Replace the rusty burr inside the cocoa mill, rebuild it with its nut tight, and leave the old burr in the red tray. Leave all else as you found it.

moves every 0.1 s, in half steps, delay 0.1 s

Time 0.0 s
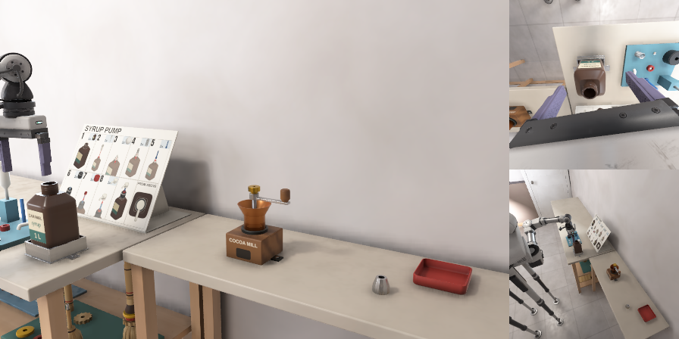C512 R369553497500600500407501536110e302508438

hold
B502498497
B509492488
B518484475
B527475462
B533468452
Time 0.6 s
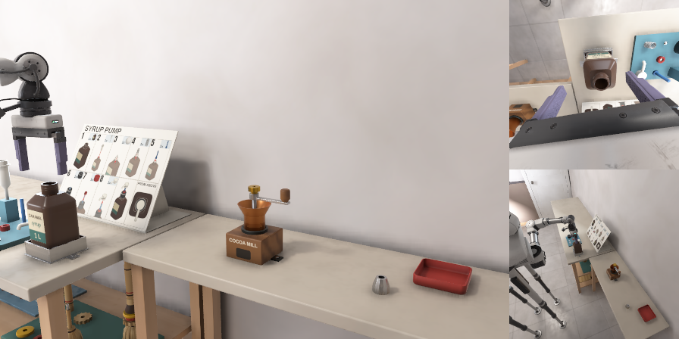C512 R387553500501600500409501542110e316508445

B538462445
B542459440
B544458438
B543458438
B540460442
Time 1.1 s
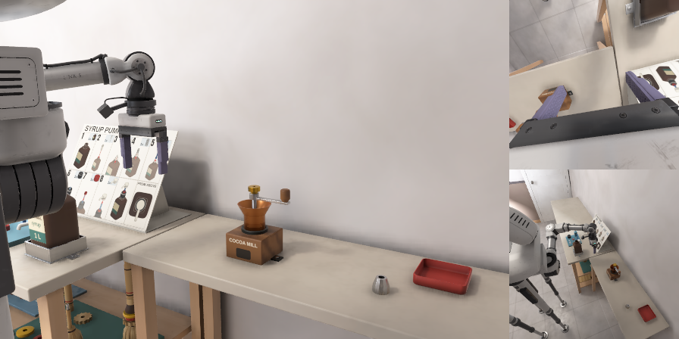C512 R449553500500600499420501561110e368508462

B536464447
B530471456
B523478466
B515486479
B507494491
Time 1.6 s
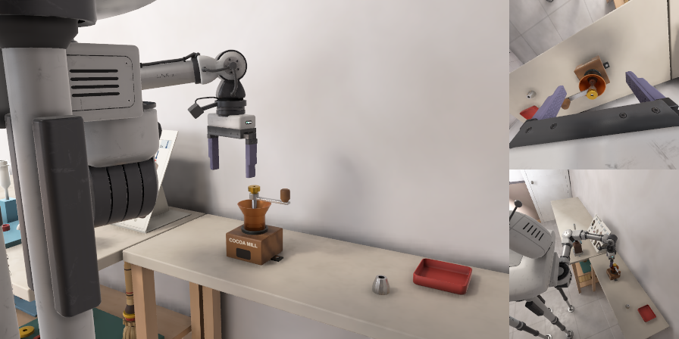C512 R491553492500600500430500572110e405508466

hold
hold
hold
hold
hold
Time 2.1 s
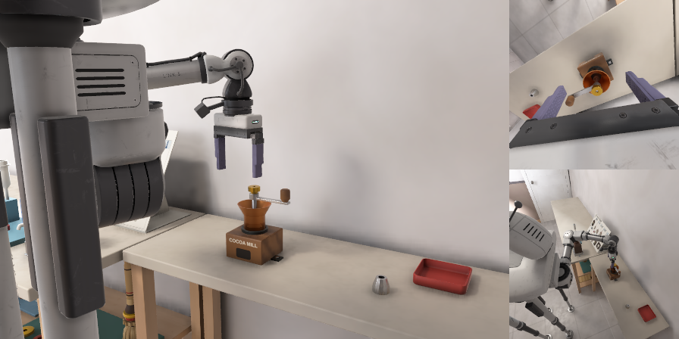C512 R491553492500600500430500572110e406508466

hold
R505502504500532500460
R511506509500566500460
R513508510500588500460e513522515
R510506510500596500460e509494505
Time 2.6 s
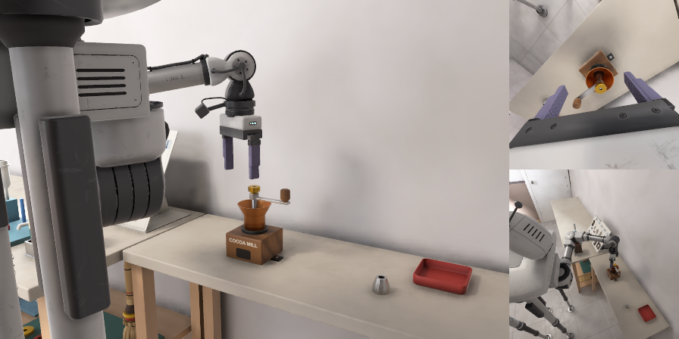C512 R493554493500600499463501593090e408512469

R508504509500600500460e509496505
R510504507500602500500e510514510
R511506509500602500500e511500506
R510504507500600500500e508496503
R508502506500600500500e511510509
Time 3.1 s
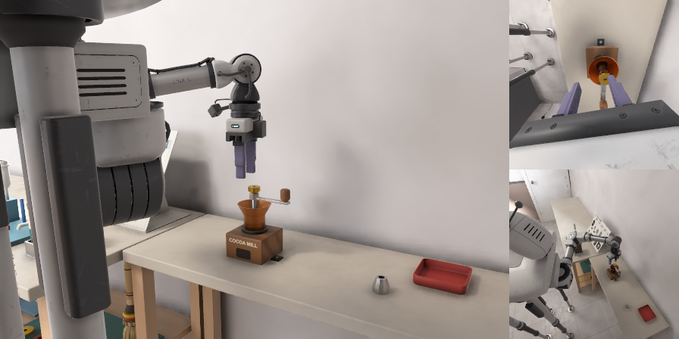C512 R495555496500600499550501586050e410512470

R508504506501602498500e508506506
R510506507501602498500e506494502
R507504508502600501500e506504505
R508504506502600501500e511520511
R510506507500602500500e509500505
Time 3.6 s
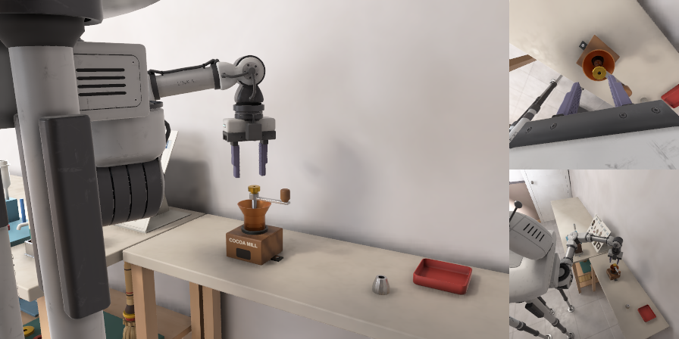C512 R497556497500600500599500513050e412514472

R510506507500602500500e504492501
R508508506500600500500e508508506
R508512506500600500500e511526511
R507516508500596500500e510528510
R505522506500576500500e502526507
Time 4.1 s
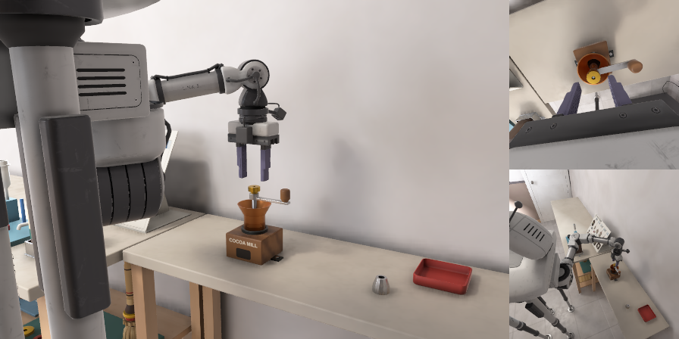C512 R500559499500600500572500431050e414517474

R503528502500550500500
R502530501500526500500
R500528500
R500516500
hold
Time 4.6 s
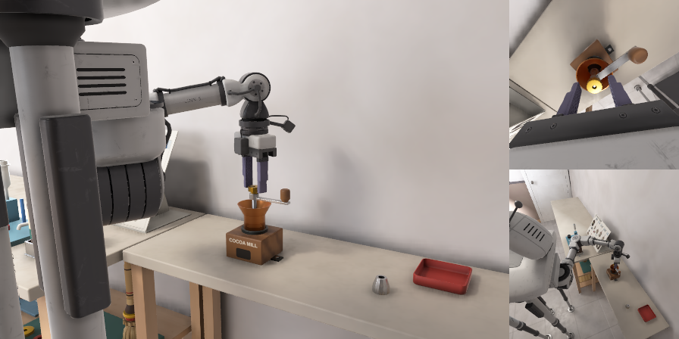C512 R500566500500600500553500415050e414522475

hold
R500500500500500500460
R500500500500500500460
R500500500500500500460
hold
R500500500500500500460
R500500500500500500468
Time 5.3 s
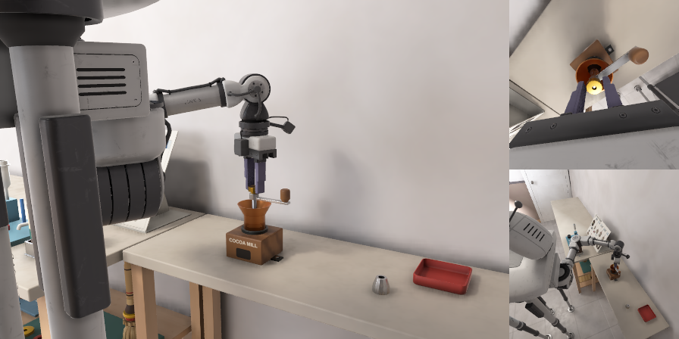C512 R500566500500600500553500415027e414522475

hold
hold
R500500500500496500500
R500500500500482500500
R498500499500464500500
R498500499500430500500e498484496
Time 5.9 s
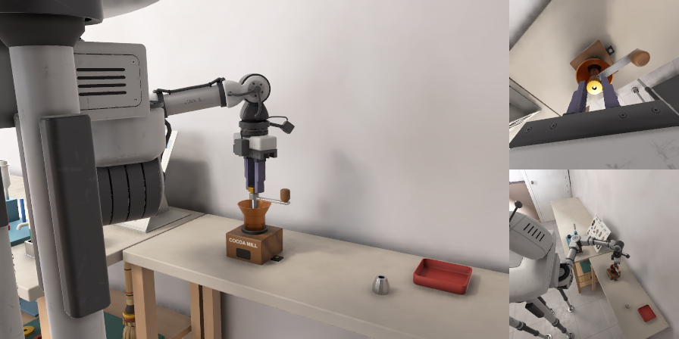C512 R500566500500600500564500423027e414522475

R498500499500400500500
R500500497500384500500e495474494
R498500496500380500500
R498500496500380500500e496470492
R499500494500380500500
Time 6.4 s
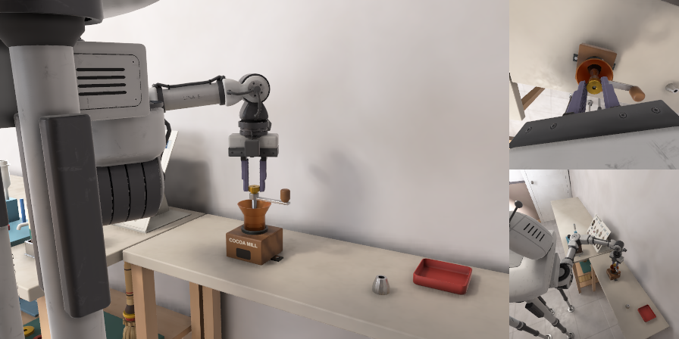C512 R499566500500600500599500511027e414516473

R501500496500380500500e500470493
R501500496498382499500
R502500497500382497500e499472492
R502500497501380498500
R505500496501380498500e503466490
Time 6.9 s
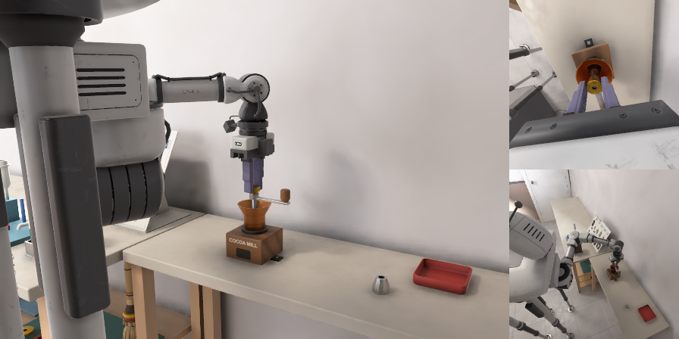C512 R499566499499600500538500593027e414509471

R504500498501380498500
R504500498501380498500e501488496
R506500499501380498500
R504500501501382498500
R504500501503382500500e502506504
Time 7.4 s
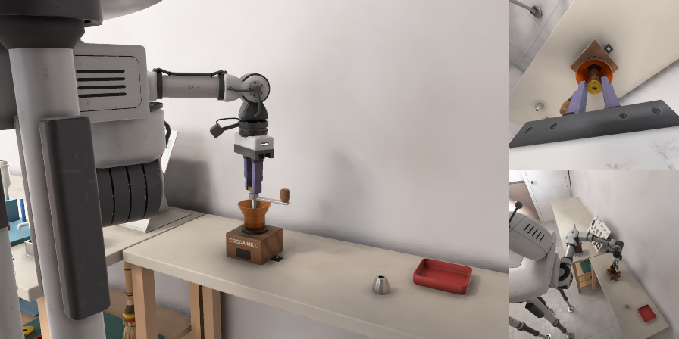C512 R499565499499600499437500577027e414504470

R503500502503380500500
R503500502503388500500e500500500
R503500502503428500500
R502500504501470498500
hold
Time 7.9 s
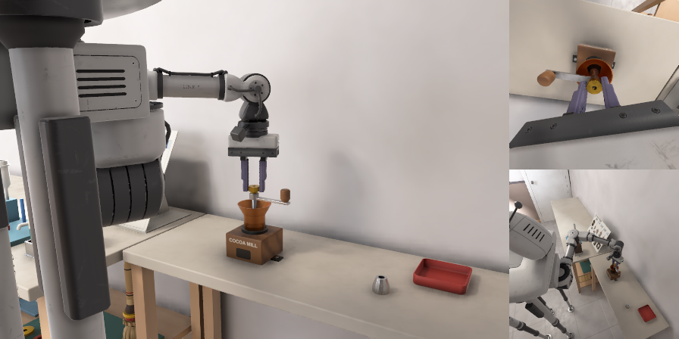C512 R499565499500600499401500513027e414504470

hold
R500500500500500500500
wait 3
R500500503500504500510
R499500504501508498500
R499500504501518498500
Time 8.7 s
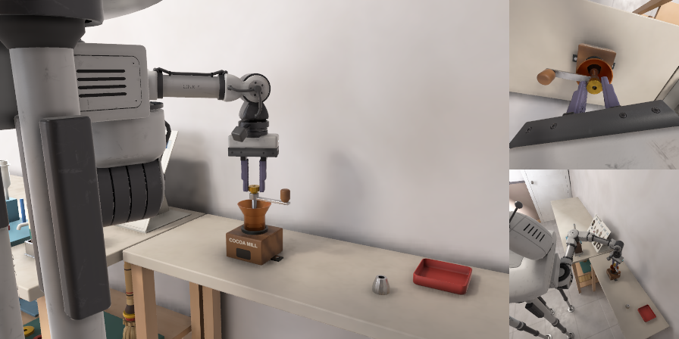C512 R499565499500600499401500514027e414505470

R499500504503532500500
R500500503500566500500e499514504
R500500500500600500500
R500498500500616500500e498530509
R500500500500620500500
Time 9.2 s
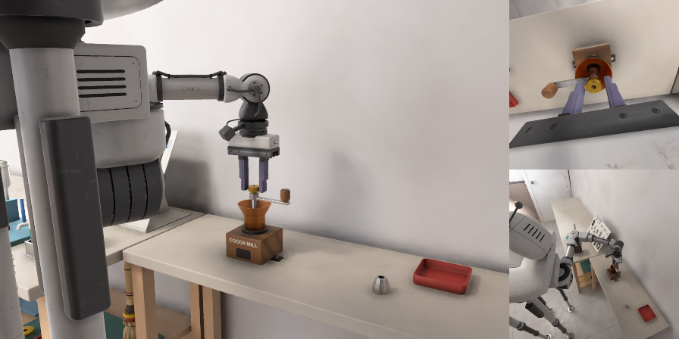C512 R499565499500600500424500565037e413510471

R500500500499620502500e501528508
R500500500500620500500
R500500500500620500500e501522506
R500500500500620500500
R500500500502620501500e504518505
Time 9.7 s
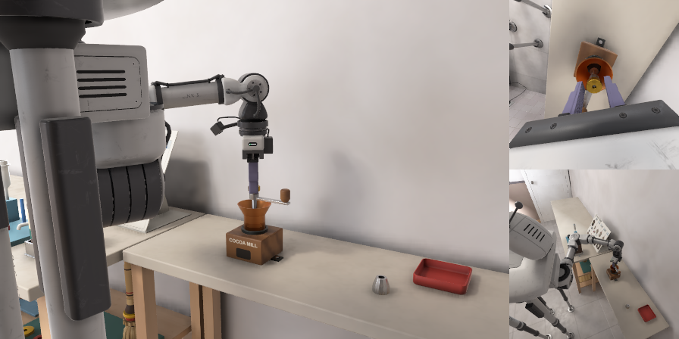C512 R499565499500600500522500598037e413517473

R500500500502620501500
R500500500500620500500e502518504
R500500500499620502500
R498500499499620502500e498496499
R500500500500620500500e500486497
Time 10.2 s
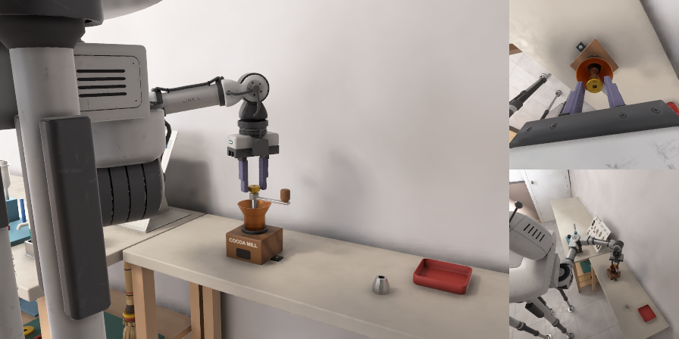C512 R499565499500600500596500527037e414521474

R500500500500618500500e498496499
R500500500500618500500
R500500500500620500500e502522504
R500500500500612500500
R500500500500572500500e503510502
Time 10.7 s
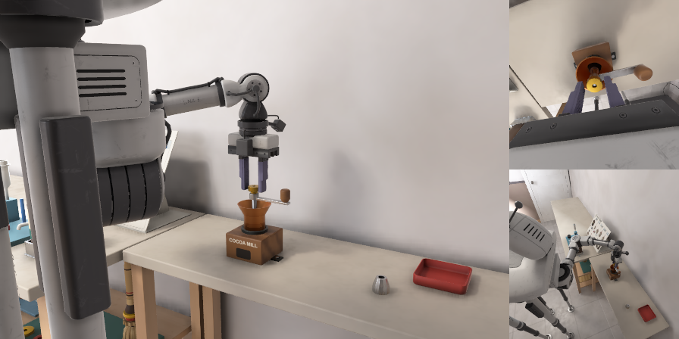C512 R499565499500600500570500428037e414524475

R500500500500528500500
R500500500
R500500500500500500500
hold
R500500500500500500463
R500500500500498500500
R500500500500494500500
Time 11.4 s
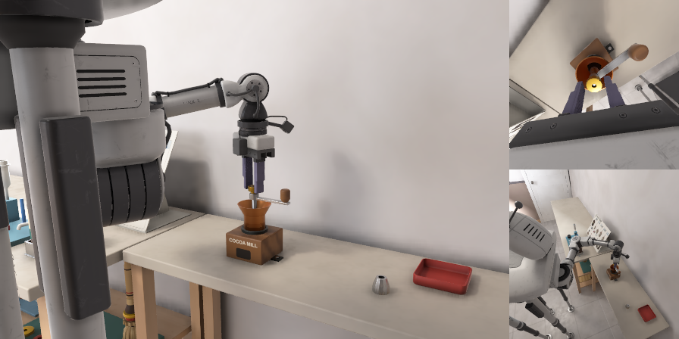C512 R499565499500600500553500415037e414524475

R500500500500482500500
R500500500500468500500
R500500500500434500500e500482497
R500500500500404500500
R499500502500388500500e498478496
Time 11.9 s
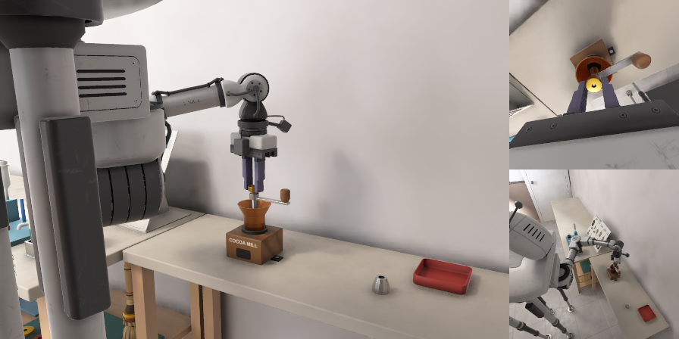C512 R499565499500600500579500439026e414522474

R499500502500384500500
R499500502500382500500e501476496
R499500502500382500500
R499500502500384500500e498474493
R499500502501384498500
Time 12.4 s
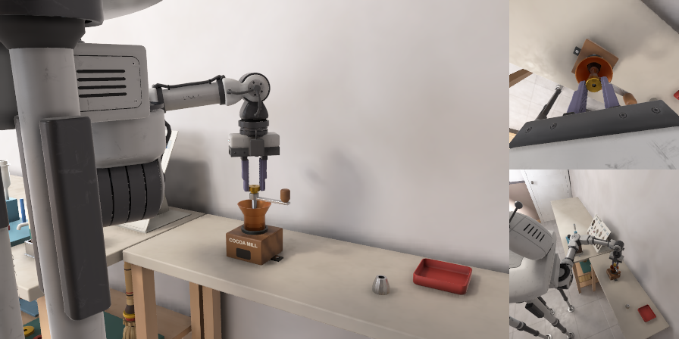C512 R500565499500600499593500537026e414516473

R499500502503384500500e495470491
R497500500502384501500
R497500500500384500500e497470490
R497500500500382500500
R497500500500382500500e501464488
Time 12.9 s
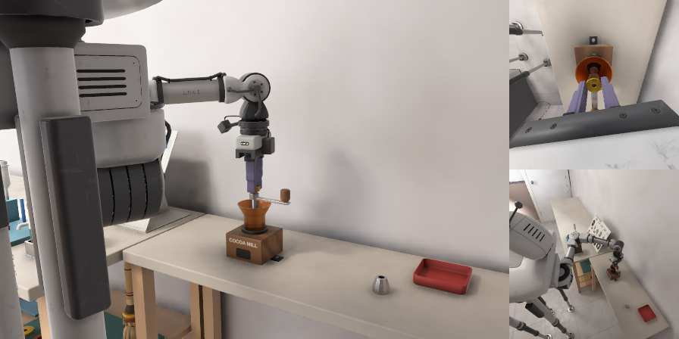C512 R500565499501600500514500599026e414509471

R496500499500384500500
R496500499500384500500e501486496
R497500498499384502500e500498500
R497500498499384502500
R497500498499384502500e501494498
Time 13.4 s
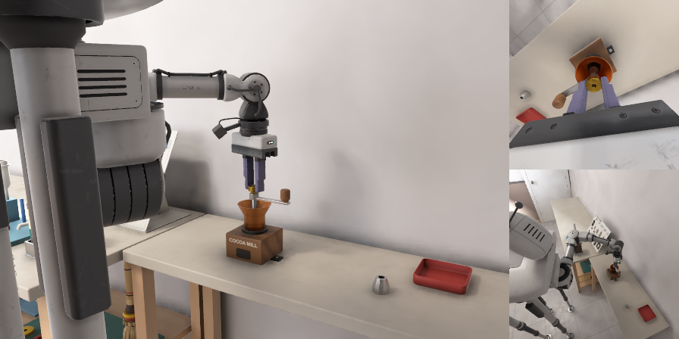C512 R500565500500600500421500562026e414505470

R497500498500384500500e500502500
R498500496500384500500
R498500496500384500500e499504502
R500500497498384499500
R500500497498384499500
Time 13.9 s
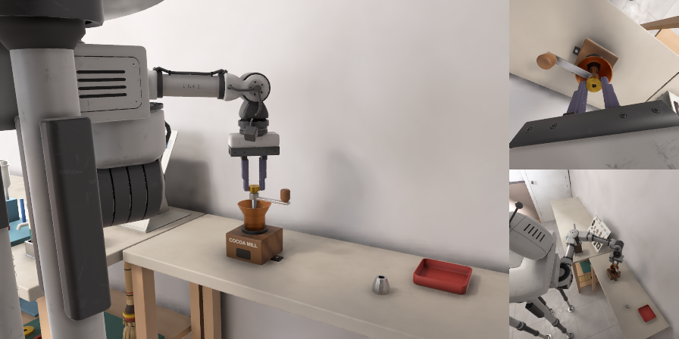C512 R499565500500600500407500463026e414505470

R500498497500384500500e499506502
R500498497500384500500
R501498498501390498500
R501498498501430498500
R501500498501472498500
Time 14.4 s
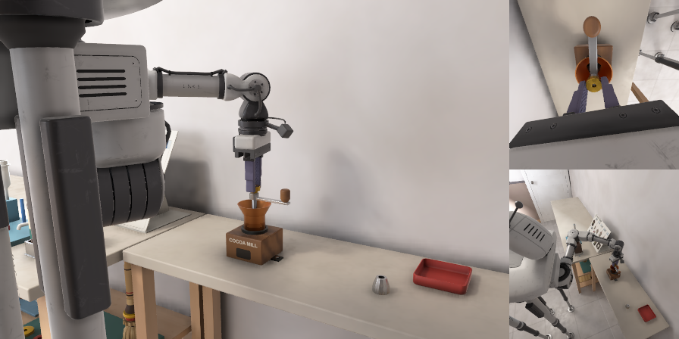C512 R499565499499600500481500402026e414503470

hold
hold
R501500498500504500511
R501500498500508500500
R501500498500518500500e500500500
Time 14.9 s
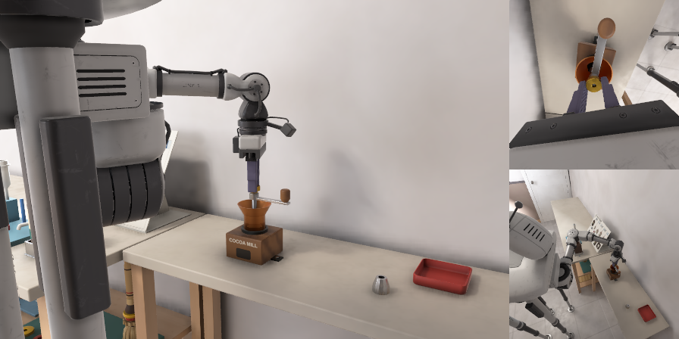C512 R499565499500600500485499401029e414503470

R500500500500532500500
R500500500500566500500
R500500500500596500500e497526508
R500500500500612500500
R500498500500616500500e498530509
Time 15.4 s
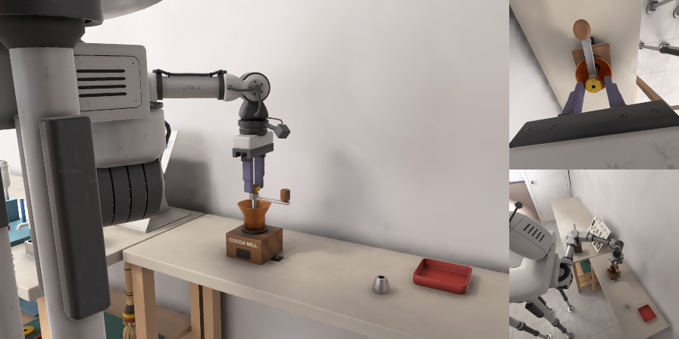C512 R499565499500600500436500424037e413508471

R502500501500616500500
R499500502500616500500e500526507
R500500500499616502500
R500500500500616503500e502522507
R500502500500616500500
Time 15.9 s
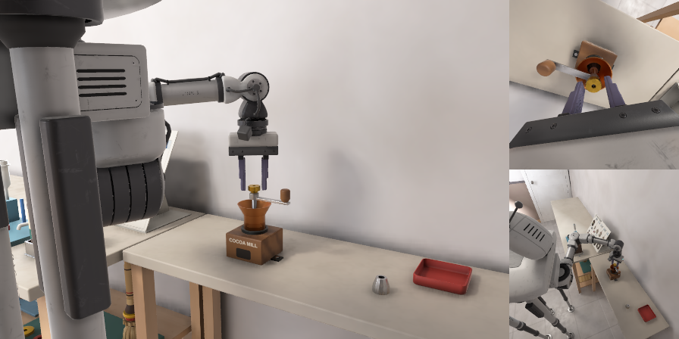C512 R499565499500600500402500518037e414516473

R499502502500616500500e499524504
R499500502500616500500
R500498500500616500500e502518504
R500500500499616502500
R500500500500616503500e500496500
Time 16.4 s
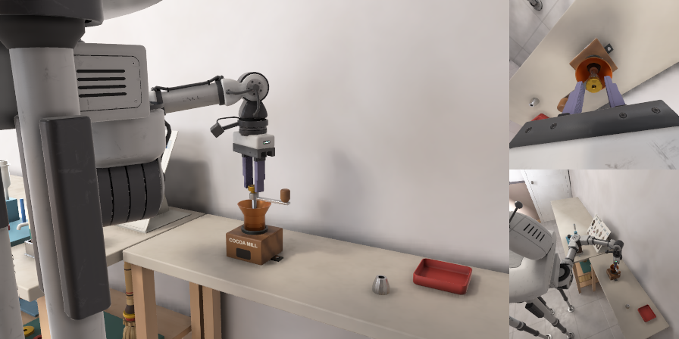C512 R499565499500600500466500594037e414522474

R501500498500616500500e498482496
R500500500500616500500e497492498
R500502500500616500500
R500500500500616500500e503508502
R500500500500616500500e498484496
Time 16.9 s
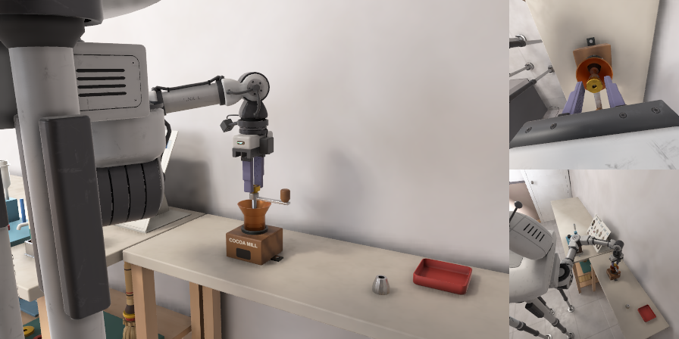C512 R499565499500600500564500577037e414522474

R500498500500616500500e500486497
R500500500500616500500
R500502500500616500500e502520504
R500502500500616500500e500486497
R500498500500618500500e498480496
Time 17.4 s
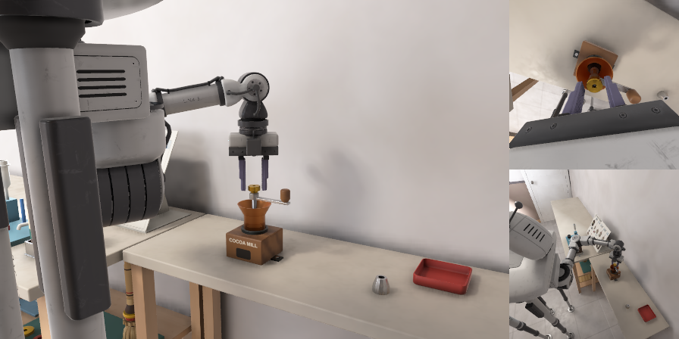C512 R499565499500600500599500483037e414521474

R500498500500616500500
R500500500500608500500e502520504
R500502500500570500500
R500500500500528500500
hold
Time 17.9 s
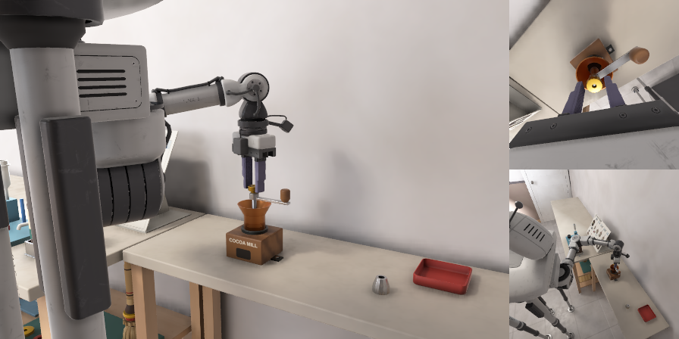C512 R499565499500600500553500416037e414522474

hold
R500500500500496500463
R500500500500494500500
R500500500500484500500
R500500500500468500500e501488498
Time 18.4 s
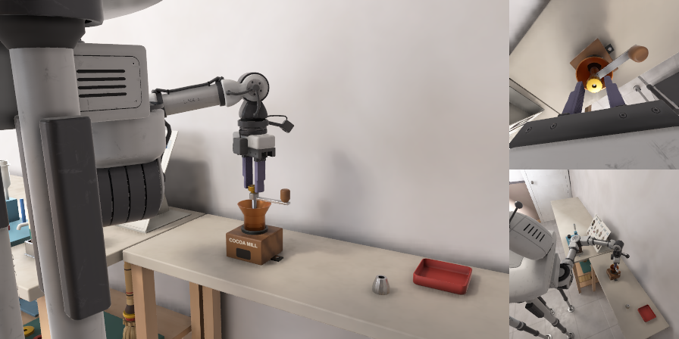C512 R499565499500600500556500417037e414522474

R500500500500434500500
R500498500500404500500e498480496
R500498500500388500500
R500498500500384500500e499474494
R499498502500382500500
